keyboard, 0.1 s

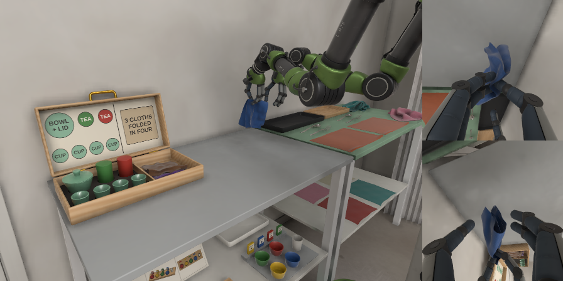R 287 238 1272, -31 95 -7, 45 8 -89, 62, tips 0 -40 145, 12 39 147, -12 39 147. L 195 227 1219, 1 97 22, -67 -16 72, 0, tips 0 10 144, 12 -3 146, -12 -2 146. Base. Camera 1290, 0 32 95, 100 1 0

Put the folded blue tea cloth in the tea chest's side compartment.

R> a3 f1 s3 e1
